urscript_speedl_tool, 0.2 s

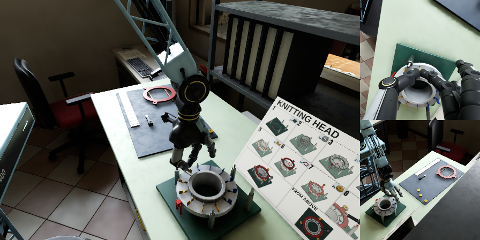R 24 523 511, 0 100 0, 69 0 72, 0, tips 0 -11 175, 30 95 177, 0 8 177, -30 95 176. Base. Camera 632, 0 57 82, 100 0 0

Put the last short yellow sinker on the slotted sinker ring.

speedl(in_tool([-0.003, -0.001, 0.019, 0.00, 0.00, 0.00]), a=5)
rq_move(255)
set_thumb([0.000, 0.000, 0.000])
set_index([0.000, 0.000, 0.000])
set_middle([0.000, 0.000, 0.000])
set_ring([0.000, 0.000, 0.000])
set_base([0.000, 0.000, 0.00])
